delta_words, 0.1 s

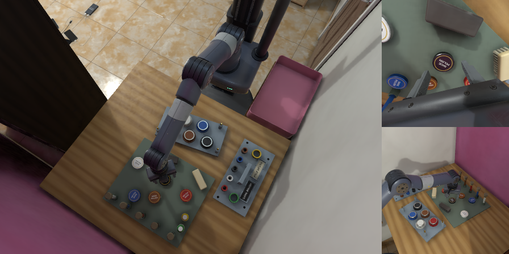R -104 1062 152, 6 98 -16, 94 0 33, 72. Base. Camera 1116, 1 94 34, 100 -1 0

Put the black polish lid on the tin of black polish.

R left 2 down 3 near 3 tipaway 0 B500500500
